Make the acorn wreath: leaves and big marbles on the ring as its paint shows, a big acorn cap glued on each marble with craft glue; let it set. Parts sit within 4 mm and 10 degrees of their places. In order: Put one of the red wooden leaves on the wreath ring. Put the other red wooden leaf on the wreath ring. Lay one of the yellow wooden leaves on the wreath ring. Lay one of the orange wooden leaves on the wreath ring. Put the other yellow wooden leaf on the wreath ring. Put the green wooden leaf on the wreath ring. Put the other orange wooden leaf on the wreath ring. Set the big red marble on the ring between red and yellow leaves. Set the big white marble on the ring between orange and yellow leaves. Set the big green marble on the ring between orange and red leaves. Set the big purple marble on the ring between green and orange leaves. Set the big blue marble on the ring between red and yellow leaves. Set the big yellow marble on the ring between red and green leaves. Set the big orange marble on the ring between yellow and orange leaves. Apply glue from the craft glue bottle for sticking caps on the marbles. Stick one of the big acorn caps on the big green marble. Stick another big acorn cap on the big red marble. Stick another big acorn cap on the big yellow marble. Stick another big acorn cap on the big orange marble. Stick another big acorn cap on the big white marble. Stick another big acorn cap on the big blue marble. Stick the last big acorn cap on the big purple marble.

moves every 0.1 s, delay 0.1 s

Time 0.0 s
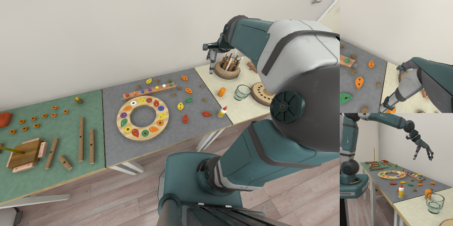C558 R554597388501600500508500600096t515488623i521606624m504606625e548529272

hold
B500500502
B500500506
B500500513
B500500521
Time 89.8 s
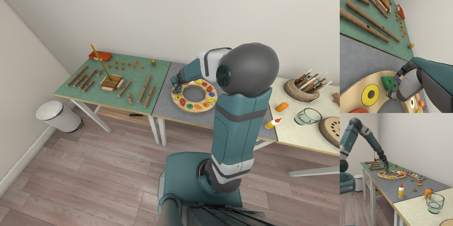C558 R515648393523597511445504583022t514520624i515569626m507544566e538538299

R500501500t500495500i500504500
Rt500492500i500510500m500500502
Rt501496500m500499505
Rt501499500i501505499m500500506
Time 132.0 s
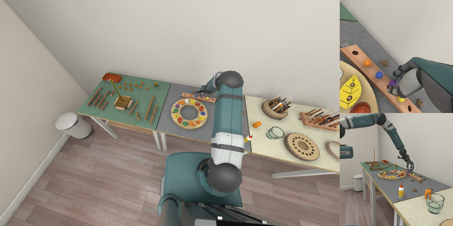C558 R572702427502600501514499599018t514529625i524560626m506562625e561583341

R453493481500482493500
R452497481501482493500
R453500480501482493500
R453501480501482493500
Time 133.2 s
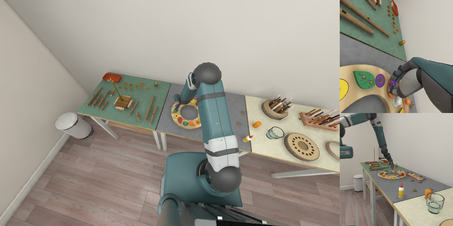C558 R521703405526595518444500583018t514529625i524560626m506562625e533573335

R497510499
hold
hold
R500500500500500500500
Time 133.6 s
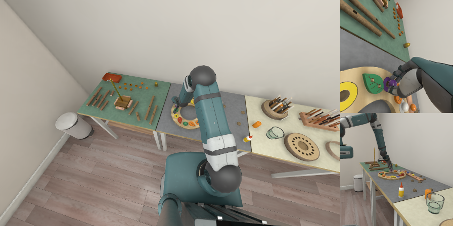C558 R518708404527594519442500581018t514529625i524560626m506562625e531576337

R500500500t503513497i498492497
R500501500
R500502500
R500504500t501506499i499496499m500498499
R500505500t499500500i500499500m500500501
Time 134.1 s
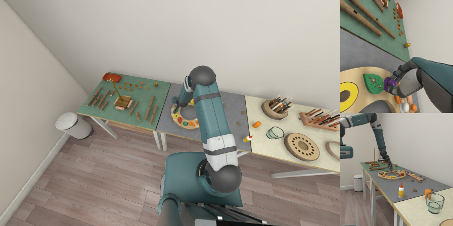C558 R518708404527594519442500581018t515529625i524560626m506562625e531577337

Rt499498500i500502500m500502500
R501502499t500496500i500504500m500504500
R501501499t500494499i500510499m500507499
Rt501496499
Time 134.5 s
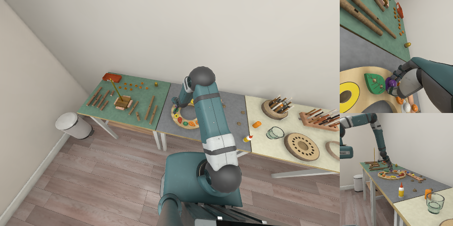C558 R518709404527594519442500581022t514526625i524562626m506564626e531578338

Rt501500500i500508499m500503500
Rt501502500i500501500
R500500500t500503500i500499500m500499500
R501495501i500497500
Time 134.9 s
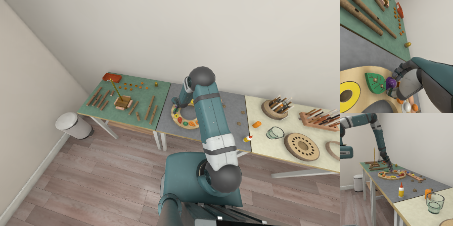C558 R518710404527594519442500581032t515523625i524571625m506569625e531578338

R502488502499501500500
R509482506499505502500
R520480512499510504500
R529484518498514506500
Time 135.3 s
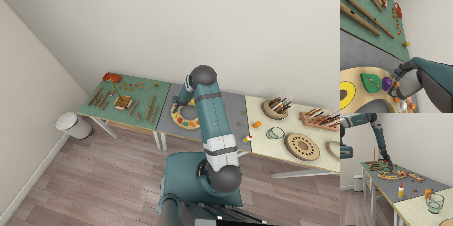C558 R520705405526595518444500583028t515525624i524568625m506568625e533575336

R534490522497516507500
R537496523497517507500t500495500i500505500m500505500
R538498523498517507500
R539499523498517507500
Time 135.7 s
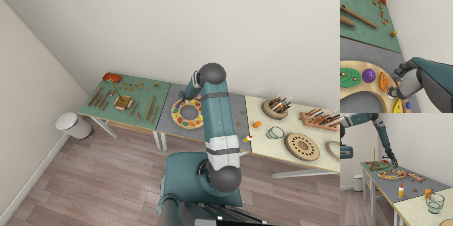C558 R532701413520598509463499593030t515525624i524569625m506569625e540574337

R539499523498517507500
R539500523499517507500
R540500524499517507500
R538502522499516507500
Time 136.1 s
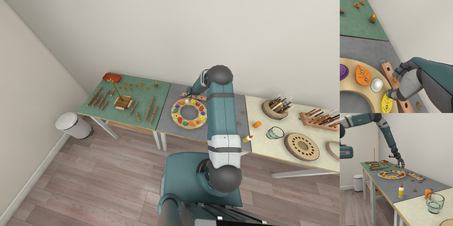C558 R547701422511599503487499599038t515520624i524573625m506573625e548578339

R535502520499515506500
R528504515500511505500
R519506510500507503500
R511505506500504502500
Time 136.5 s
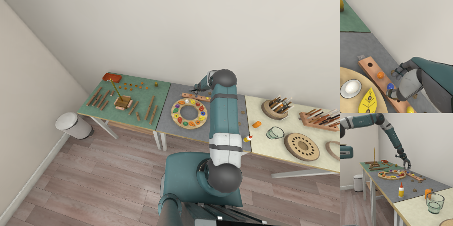C558 R561702430502600500508500600038t515520624i524573625m506573625e555584342

R504503502
hold
hold
hold
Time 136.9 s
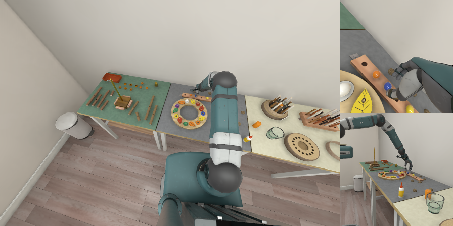C558 R563703432500600499512501599038t515520624i524573625m506573625e557587342

R501506500
R500511500501500500500t500506500i500495500m500495500
R500514500
R500513500t500506500i500495500m500495500
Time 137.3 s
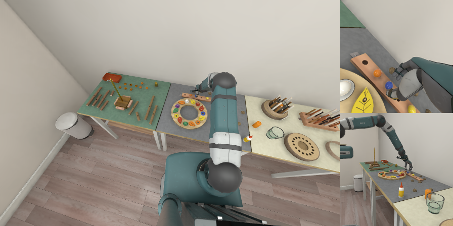C558 R563706432500600500512500599033t515523624i524571625m506571625e557588343

R500511500t500505500i500495500m500495500
R500509500t500504500i500495500m500495500
R500505500t500504500i500495500m500495500
Rt500499500i500495500m500495500
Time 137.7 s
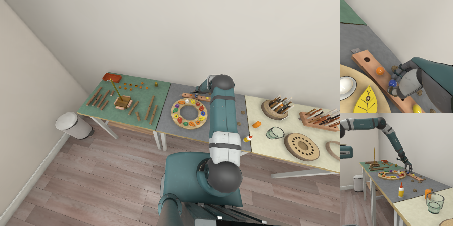C558 R563711432500600500512500599022t515528625i524565625m506565625e557592344

Ri500495500m500495500
Ri500494500m500500499
R500501500t501506499i499499499m500499499
Rt501511498i499499499m500498499
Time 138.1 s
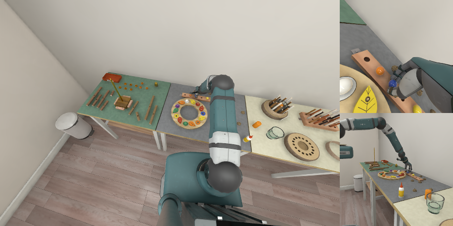C558 R563711432500600501512499599020t515526625i525560626m506563625e557592344

Rt501512497i499498498m500496498
Rt501509498m500496499
R500499500
R500493500t500508498
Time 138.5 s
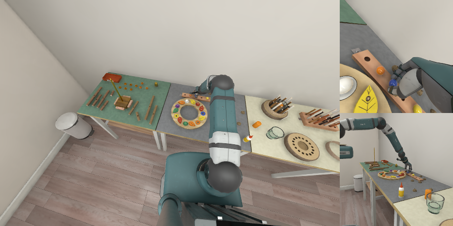C558 R563711432500600500512500599019t515529624i524562625m507563625e557593344

R501485498
R503475489502503501500
R506471477504506503500
R509477462506510506500
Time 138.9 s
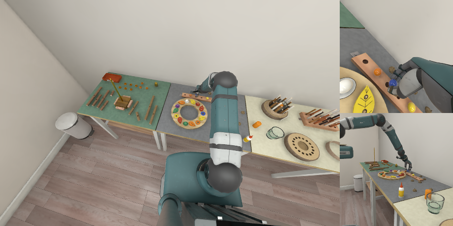C558 R564703429499600502514498599019t515529624i524562625m507563626e557587342

R511486450507513507500i499496499
R512495444508515508500t501510498m499495498
R513499443509515509500t501511497i499495499m499494498
R513503443509515509500
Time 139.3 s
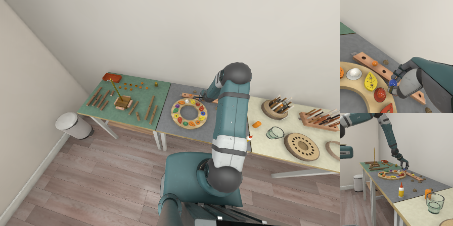C558 R568698409490598515533489594018t515529624i524562625m506563625e560572335

R513506445508515509500
R511513452507513508500
R509520461506511506500
R505522477504506503500
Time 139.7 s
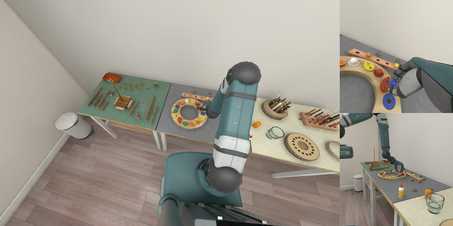C558 R572701388484594529553484583018t515530624i524562625m506563626e565570333

R503519491
R501511498500501500500
hold
hold
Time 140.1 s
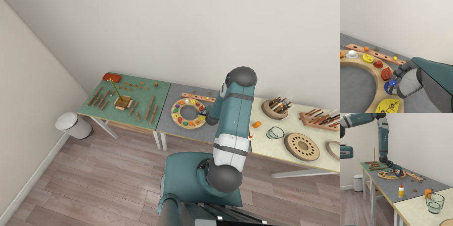C558 R573708384483593532556483581018t515530624i524562625m506563626e567577336

R501503500500500500500t500507498i499496499m500496498
R501507501t500502500i500499500m500499500
Rt500499500i500501500m500501500
R500502500t500497500i500503500m500503500
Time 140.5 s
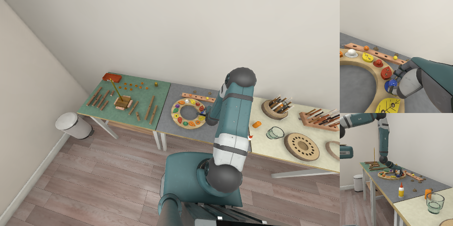C558 R574709385483593532556482581019t515528625i524562626m506563626e568578337

Rt500496500i500505500m500505500
hold
hold
Rt500497500
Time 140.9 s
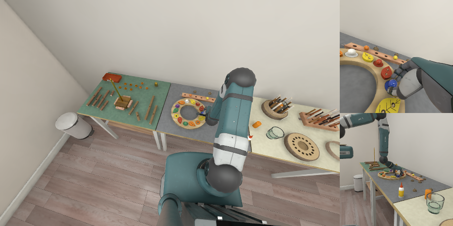C558 R574709385483593532556483581026t515526624i524567626m506568626e568579337

Rt500497500
Rt500497500
R500499500t500497500
R500493500
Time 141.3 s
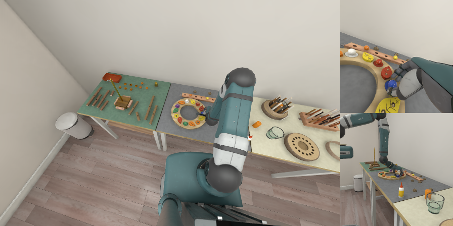C558 R574709384483593532556483581028t516525624i524567626m506568626e568578337

R501485502t500499500i500501500m500501500
R503476510498498498500t500502501
R507472521496496496500
R511477533493494494500t500502500
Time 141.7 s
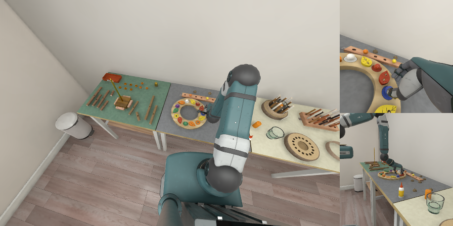C558 R574702387484594530555483582030t515524625i524568626m506569626e567573334

R514485542491492493500t500496500i500505500m501505500
R516492548490491492500
R517497550490490492500
R517500549490490493500
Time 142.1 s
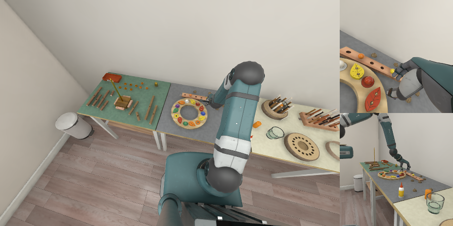C558 R580697404491598516543489590036t515521625i524572626m507573626e566569332

R516502547491490493500
R514507541492491494500
R512511533494492495500
R508513521497495497500
